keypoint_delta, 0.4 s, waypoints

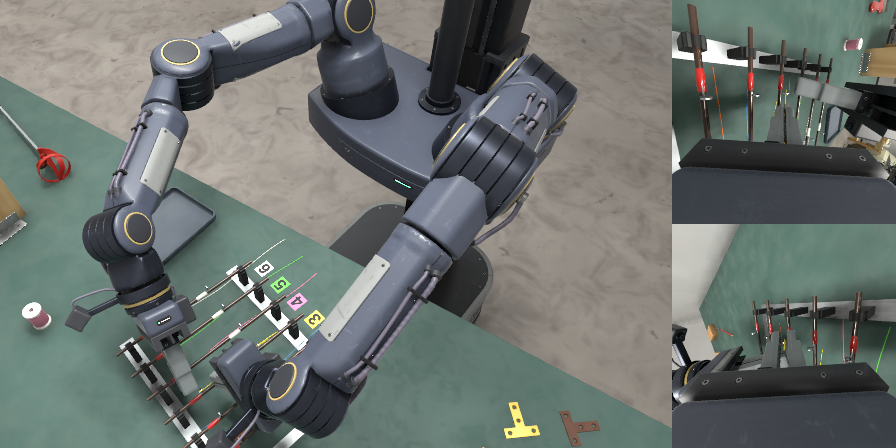R -202 705 273, 34 72 -61, -49 69 53, 9. L -156 715 283, -59 72 37, -49 -68 54, 1. Camera 1579, 1 79 62, 100 -1 0

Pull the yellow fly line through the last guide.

R502504496502497497497503502 L494500495498496502503503497
